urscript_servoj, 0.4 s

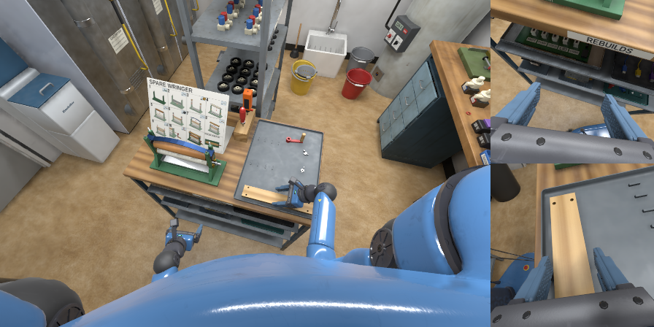R joints 28 -9 90 -134 86 -99, 402 -205 895, 30 65 -70, 91 -42 0, 64. L joints 3 -36 108 18 -32 148, 334 193 887, 66 -13 -74, -27 -96 -8, 94. Torso joints 838. Base. Camera 97 -11 1748, 50 -8 -86, -16 -99 0
servoj([0.4881, -0.1554, 1.5654, -2.3384, 1.4979, -1.7263]) # right
rq_move(81) # right
servoj([0.0501, -0.6289, 1.8831, 0.3082, -0.5543, 2.5854]) # left
rq_move(0) # left
set_torso([0.838])
set_base([0.000, 0.000, 0.0000])

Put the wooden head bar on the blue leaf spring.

servoj([0.4937, -0.1575, 1.5516, -2.3386, 1.4903, -1.7411]) # right
rq_move(82) # right
